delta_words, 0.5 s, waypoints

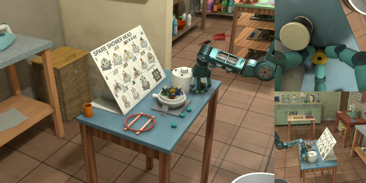R 301 751 1363, 0 100 0, -1 0 -100, 18, tips 0 -18 152, 14 8 152, -16 9 152. Base. Camera 766, -1 48 88, 100 2 0

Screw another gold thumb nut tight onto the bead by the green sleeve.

R left 2 up 30 near 13 ccw 1 tipleft 1 close 15t500511495i486493492m513493493 B500500500
